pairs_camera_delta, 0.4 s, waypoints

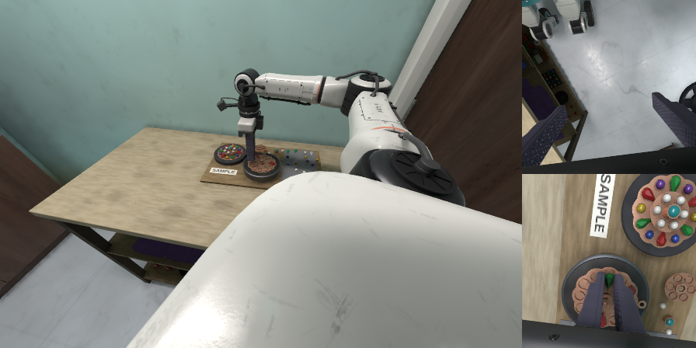R -37 -69 667, 0 73 68, 15 -67 72, 14. L -453 145 -115, 0 73 68, -49 60 -64, 128. Base. Head -61 43. Camera 483, 0 -73 -68

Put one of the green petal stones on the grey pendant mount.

R: position x=+0 y=+5 z=+5 rotation rx=+0.0 ry=-0.1 rz=+0.2 grip=-3 | L: position x=+0 y=+0 z=+0 | base forward=+0 left=+0 turn_left=+0.0
